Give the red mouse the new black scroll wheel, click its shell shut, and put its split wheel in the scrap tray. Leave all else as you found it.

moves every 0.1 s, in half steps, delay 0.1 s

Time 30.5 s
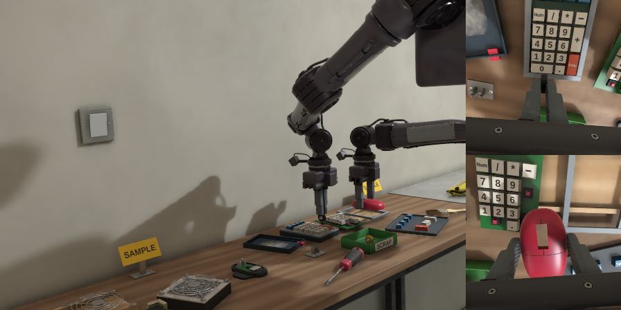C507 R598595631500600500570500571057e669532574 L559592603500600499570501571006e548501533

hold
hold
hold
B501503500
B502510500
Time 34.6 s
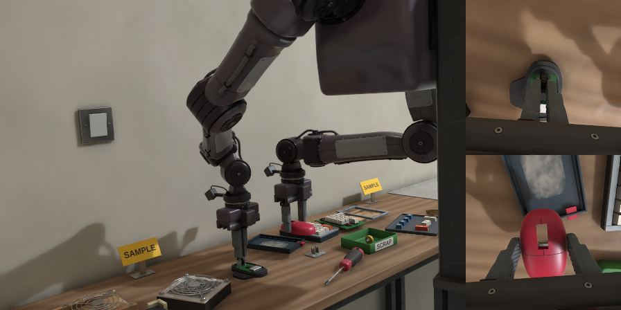C507 R536595579500600500570500572057e607532522 L497603552500600500570500571006e491503484

hold
hold
hold
hold
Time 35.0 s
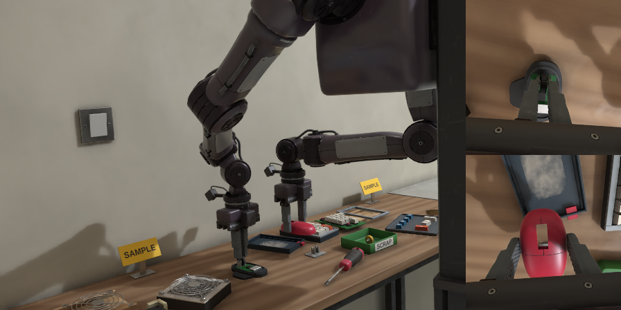C507 R536595579500600500570500572057e606532522 L497603552500600500570500571018e492503484

hold
L502498496
hold
hold
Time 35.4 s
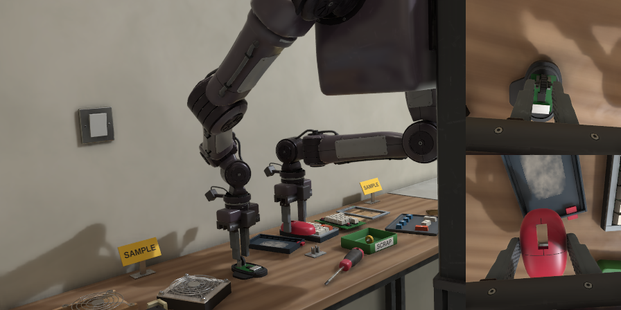C507 R536595579500600500570500572057e607532522 L497603553500600500570500571021e492503484

hold
hold
hold
L499498496
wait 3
L500492497
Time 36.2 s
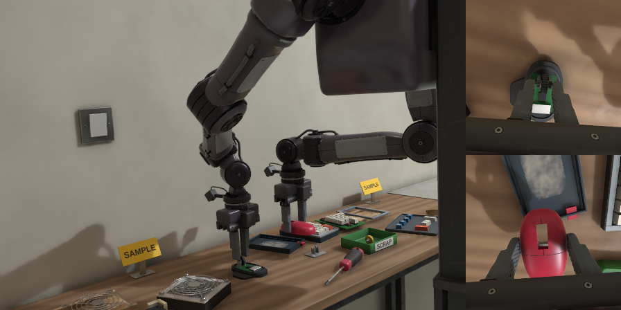C507 R536595579500600500570500572057e607532522 L497603552500600500570500571021e491503484

R500498497 L499482496500500500540
R496498495 L495472488503502497540
R488498489 L487468477505500496540
R469498471 L471470456508500491540
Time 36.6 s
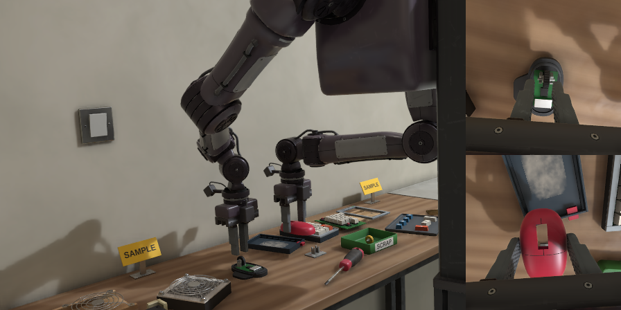C507 R535595579500600500570500572057e606532522 L497599551501600501570498571028e489503482

R447500455500500500500 L461474437513500487540
R430500441 L453480427517502483540
R421500433498500501500 L454486429522502479540e447494386
R420500434 L461490437522500477531
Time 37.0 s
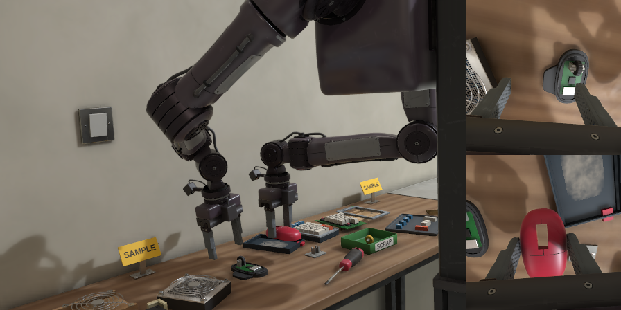C507 R523595569500600500570500572057e603532525 L487594538511599512570484570086e476504462

R425500438 L469490447524500475500
R443500453498498501500 L476492458524500475500
R465498470 L479494463522500477500
R484498484498500501500 L485494473517500483500
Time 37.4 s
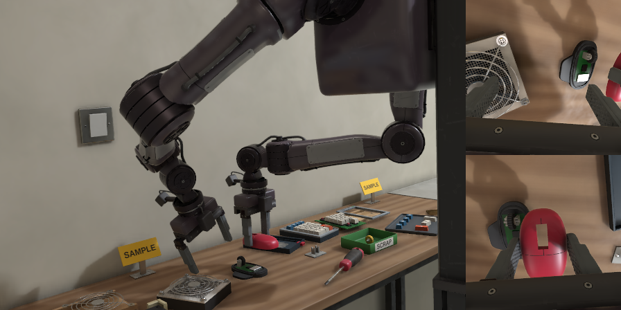C507 R508596557500600499569501572057e595532528 L480592527529591529565459564110e470502440

L492494484512500490500
R503498500 L499498493
hold
hold
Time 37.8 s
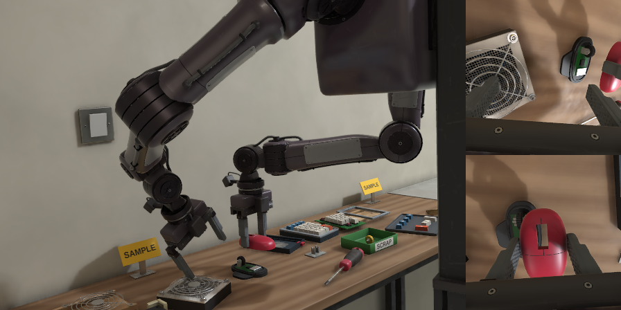C507 R506596555499600499570501572057e593532528 L478592523535586536562450561110e470502432

hold
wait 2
R504498502 L504498502
hold
R504500502
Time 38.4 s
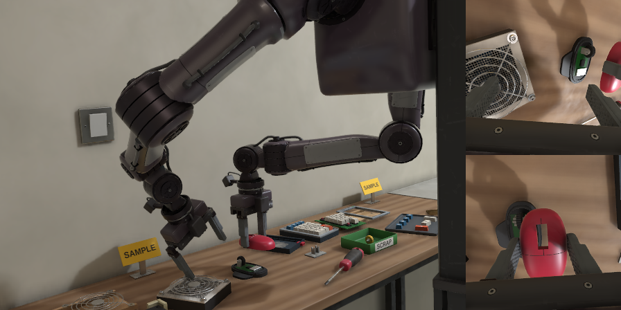C507 R506596556499600499570501572057e593532528 L478592524535587536562450561110e470502432

L503498500
hold
hold
R496502493
R487506485 L503498500
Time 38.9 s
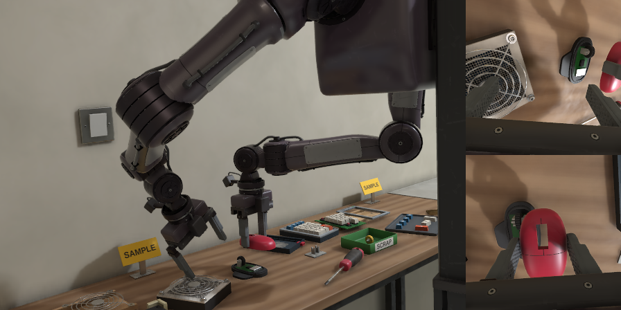C507 R507596556499600499570501572057e593532528 L478592524535587536562450561110e470502433

R478514477
R474522472502500499500
R481530477
R490532488
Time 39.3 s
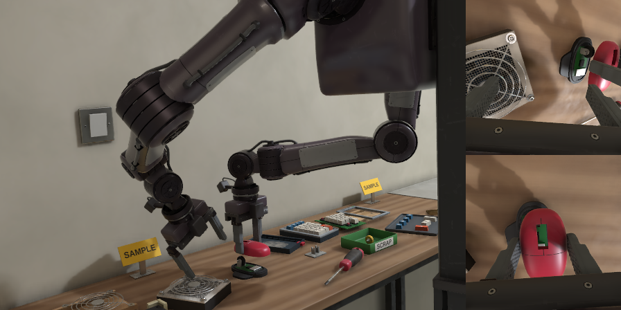C507 R503598552500600499570501572057e589532529 L478592524535587536562450561110e470502433

R498528494
R502524499
R503520500
R503516500
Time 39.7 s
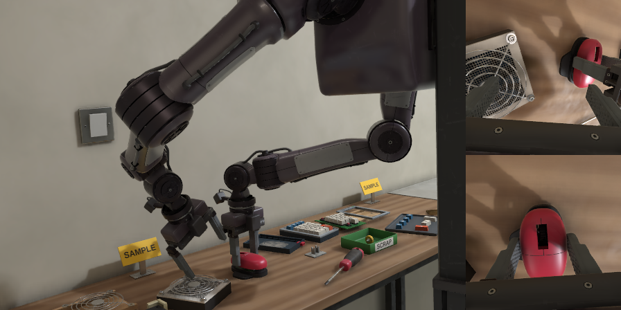C507 R500606549500600499570500572057e587531528 L478592524535587536562450561110e470502433

R503514500
R503516500
R503522500
R503530500
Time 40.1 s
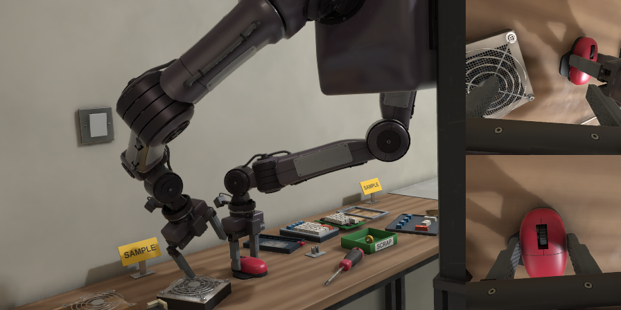C507 R500608549500600499569500572057e585531528 L479592524535587536562450561110e470502433

R504534499
hold
R504526499
R504520499
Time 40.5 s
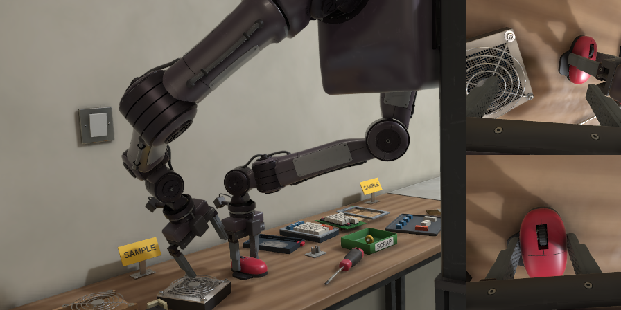C507 R500608549500600499569500572057e584531529 L479592524535587536562450561110e470502433

R504510499
R504500499
R504494499
R504490499
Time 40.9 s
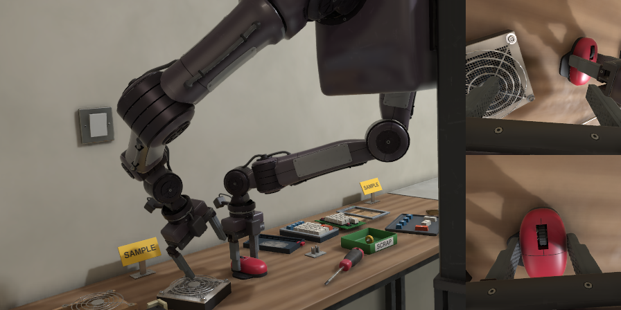C507 R500608549500600499569500572057e585531529 L478592524535587536562450561110e470502433

hold
hold
hold
hold
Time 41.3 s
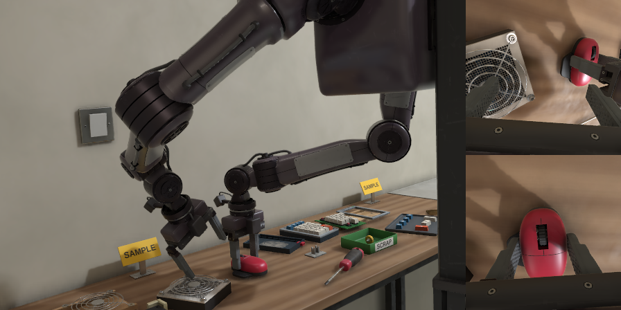C507 R500607549500600499569500572057e586531528 L478592524535587536562450561110e470502432

hold
hold
hold
R503500500
R503502500
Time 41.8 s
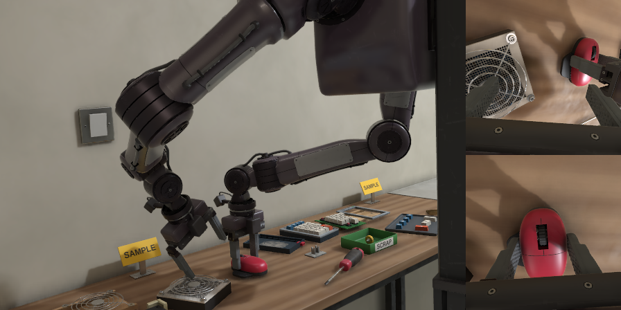C507 R500607549500600499569500572057e586531528 L478592524535587536562450561110e470502433

R503502500
R502502499500500500515
hold
hold
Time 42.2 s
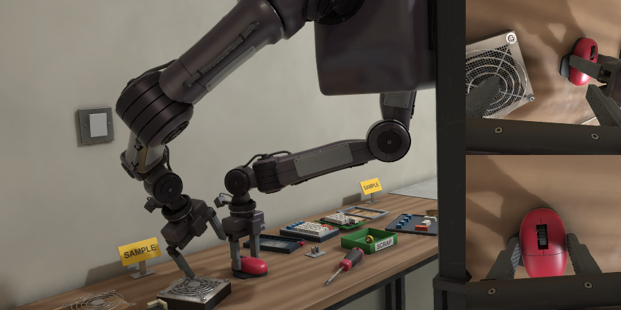C507 R500608549500600499569500572057e586531528 L478592524535587536562450561110e470502433

hold
hold
R504500502
hold
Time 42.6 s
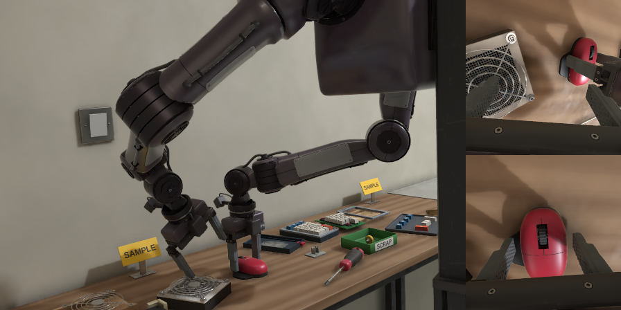C507 R500608549500600499569500572072e586531528 L478592524535587536562450561110e470502433

hold
hold
R503490500
R502476499500500500538
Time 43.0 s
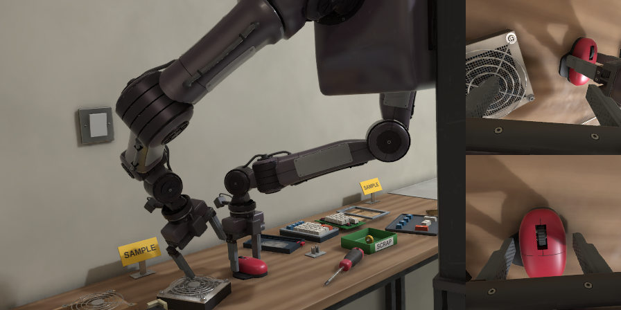C507 R500608549500600499569500572072e586531528 L478592524535587536562450561110e470502433

R502456499
R503438500
R503424500
R503420500
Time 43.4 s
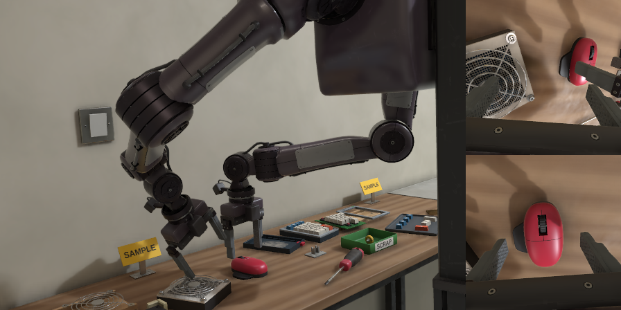C507 R500597549500600499569500572098e588532529 L478592524535587536562450561110e470502433

R503434500
R503456500
R501478502
hold
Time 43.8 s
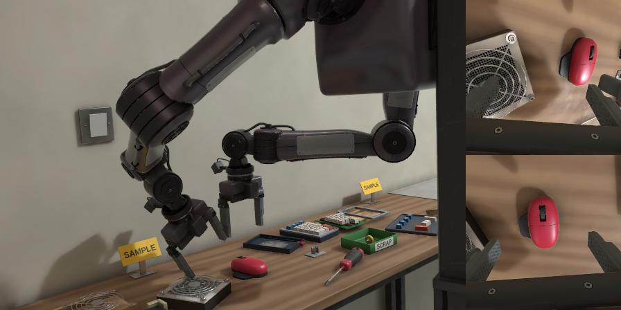C507 R500584549500600500569500572110e589532530 L478592524535587536562450561110e470502433

R503498500
hold
hold
hold
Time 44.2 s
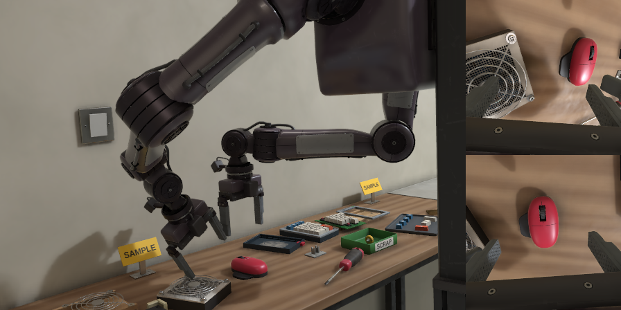C507 R500584549500600499569500572110e589532530 L478592524535587536562450561110e470502433

hold
hold
hold
hold
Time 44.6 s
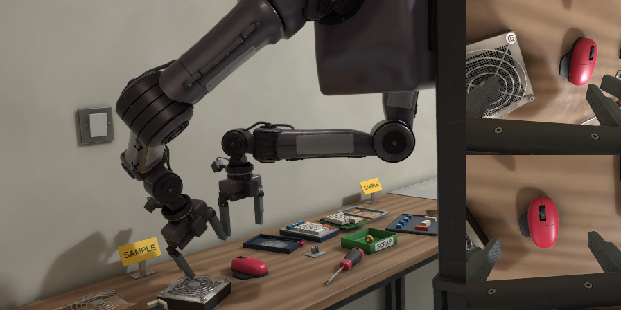C507 R500584549500600499569500572110e589532530 L478592524535587536562450561110e470502433

done
